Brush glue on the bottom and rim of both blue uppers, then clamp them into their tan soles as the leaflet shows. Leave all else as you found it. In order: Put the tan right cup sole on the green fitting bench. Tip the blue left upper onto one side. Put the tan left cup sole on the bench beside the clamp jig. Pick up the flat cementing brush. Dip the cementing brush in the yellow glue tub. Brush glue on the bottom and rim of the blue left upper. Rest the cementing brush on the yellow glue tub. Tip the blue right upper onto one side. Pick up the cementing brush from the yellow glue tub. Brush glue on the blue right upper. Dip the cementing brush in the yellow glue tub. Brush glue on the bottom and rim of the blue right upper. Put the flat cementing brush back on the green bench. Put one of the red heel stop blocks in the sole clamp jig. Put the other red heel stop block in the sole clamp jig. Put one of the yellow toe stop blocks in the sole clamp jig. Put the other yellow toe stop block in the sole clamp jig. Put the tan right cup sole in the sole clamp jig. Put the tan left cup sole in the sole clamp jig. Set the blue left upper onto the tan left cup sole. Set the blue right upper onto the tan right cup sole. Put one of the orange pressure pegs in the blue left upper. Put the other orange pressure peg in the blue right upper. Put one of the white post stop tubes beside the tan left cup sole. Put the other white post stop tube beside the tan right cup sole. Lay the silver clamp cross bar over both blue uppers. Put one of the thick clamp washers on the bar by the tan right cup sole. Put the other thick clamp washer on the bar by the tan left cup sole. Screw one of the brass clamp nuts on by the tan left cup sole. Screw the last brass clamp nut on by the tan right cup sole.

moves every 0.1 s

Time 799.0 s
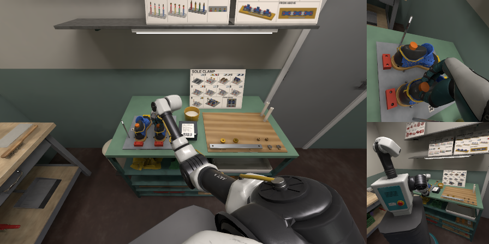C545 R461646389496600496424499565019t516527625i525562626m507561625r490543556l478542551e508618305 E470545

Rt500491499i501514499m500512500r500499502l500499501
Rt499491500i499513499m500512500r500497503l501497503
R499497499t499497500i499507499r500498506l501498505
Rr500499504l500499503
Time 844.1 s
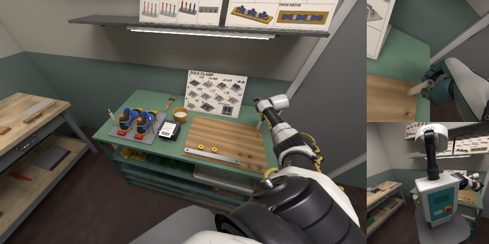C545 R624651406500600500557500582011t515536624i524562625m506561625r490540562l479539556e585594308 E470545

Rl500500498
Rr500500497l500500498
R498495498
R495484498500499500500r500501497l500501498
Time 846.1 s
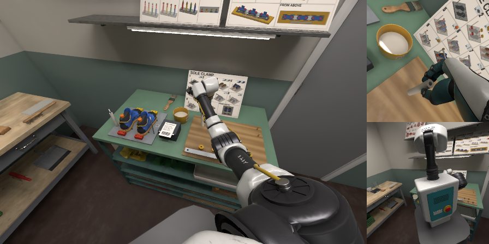C545 R524639411505597477495523597010t515536624i524562625m506561625r490542556l478542551e537607322 E470545

R439472491502489503500
R440469490503489504500
R442466489503488506500
R443464489504488507500
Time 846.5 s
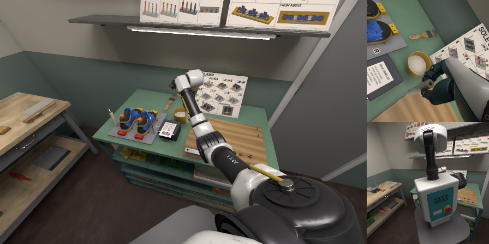C545 R500627408502598482477518596010t515536624i524562625m506561625r490542556l478542551e523606321 E470545

R444463489504488507500
R443463489504488506500
R443462489504487505500
R443462489505488505500
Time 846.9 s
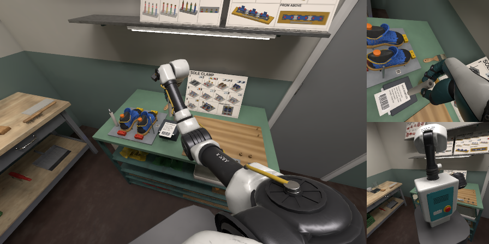C545 R476612404497599488459509591010t515536624i524562625m506561625r490542556l478542551e509601321 E470545

R444463489505489504500
R445464487505489503500
R447465487505489502500
R459477489504492501500
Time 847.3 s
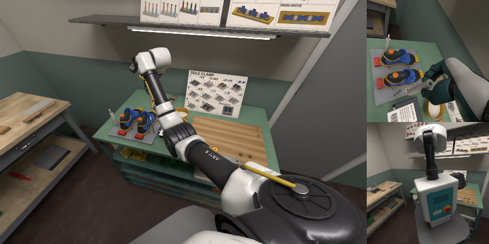C545 R454598400495600495445502584010t515536624i524562625m506561625r490542556l478542551e495592320 E470545

R472490491503495500500
R487498495501497500500
hold
R500498499
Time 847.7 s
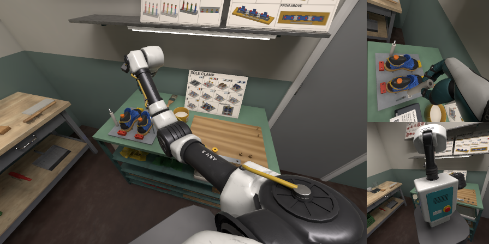C545 R449597399495600496442501582010t515536624i524562625m506561625r490542556l478542551e491590319 E470545

hold
hold
hold
hold
R500499498
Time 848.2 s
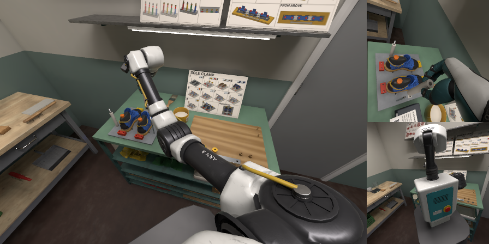C545 R449597399495600496442500582010t515536624i524562625m506561625r490542556l478542551e491590318 E470545

hold
hold
R500498499
hold
hold
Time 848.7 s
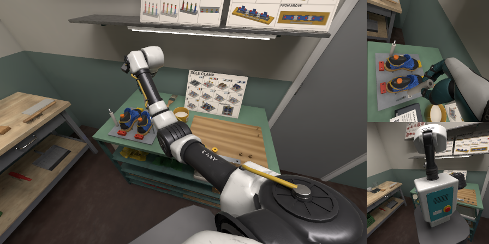C545 R449598399495600496442500582010t515536624i524562625m506561625r490542556l478542551e491590318 E470545

R500506496502500499500
R501515493503500499500
R501521491503500498500
R501519492503500498500t502514495i498490497r500501500
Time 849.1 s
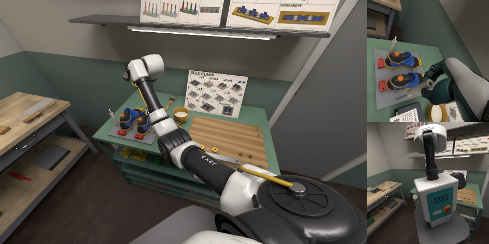C545 R449604397497600499442499582010t515536624i524562625m506561625r490542556l478542551e491595315 E470545

R500517494
R500513496502500500500
R500506497
hold
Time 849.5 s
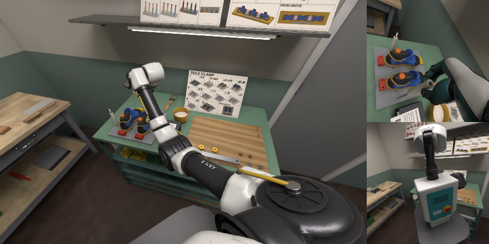C545 R449609396497600502442497582010t515536624i524561625m506561625r490543556l478542551e491600312 E470545

hold
R499500499
R499502499
R500503498
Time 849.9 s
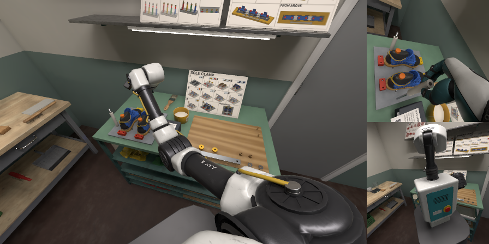C545 R449610396497600501442497582010t515536624i524561625m506561625r490543556l478542551e491600312 E470545

R500503498
R500503498
R500503499
R500503499
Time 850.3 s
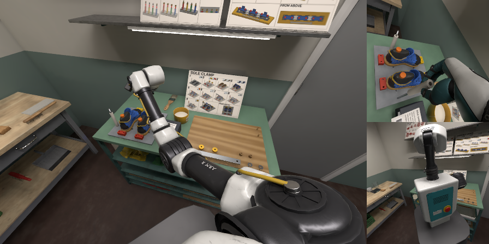C545 R449612396497600501442497582010t515536624i524561625m506561625r490543556l478542551e492601311 E470545

R500503499
R499504498
R499504498
R500504498
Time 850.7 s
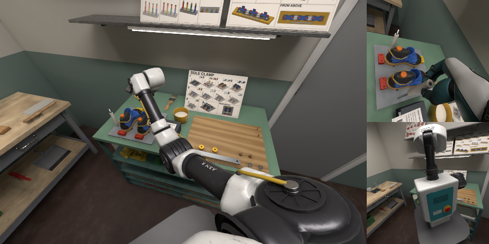C545 R449615396497600501442497582010t515536624i524561625m506561625r490543556l478542551e492602311 E470545

R500503498
R500503499
R499503499
R500502498
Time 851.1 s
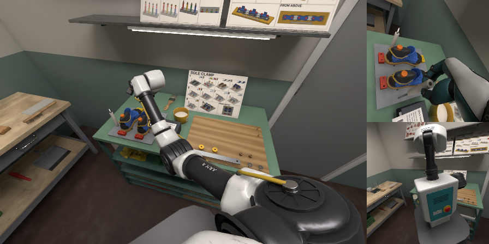C545 R449617396497600501442497582010t515536624i524561625m506561625r490543556l478542551e492603310 E470545

R500500498
hold
hold
R499512498
R499526498
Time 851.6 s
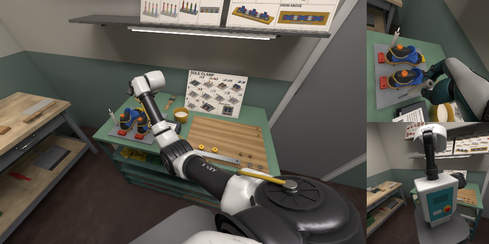C545 R449619396497600502442497582010t515536624i524561625m506561625r490543556l478542551e493604310 E470545

R500536498
R500536499
R500538499
R500537498
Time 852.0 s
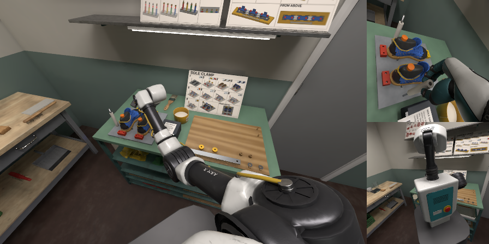C545 R449635396497600501442497582010t515536624i524561625m506561625r490543556l478542551e495609306 E470545

R500535498
R499531498
R499522498
R500513498
